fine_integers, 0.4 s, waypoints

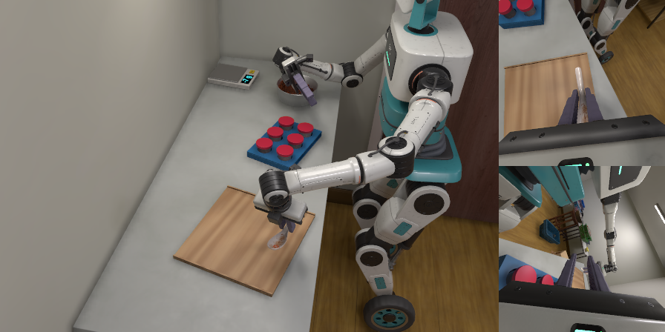R 379 8 186, -44 89 -12, 34 29 90, 27. L 424 514 78, -15 -40 -90, -94 35 0, 18. Base. Camera 422 1508 1091, 9 -77 -63, -99 -12 1
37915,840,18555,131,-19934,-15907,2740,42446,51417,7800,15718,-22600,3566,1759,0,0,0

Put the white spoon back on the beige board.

37920,929,18620,205,-19912,-15858,2740,42446,51417,2800,15756,-22665,3517,1273,0,-2,2
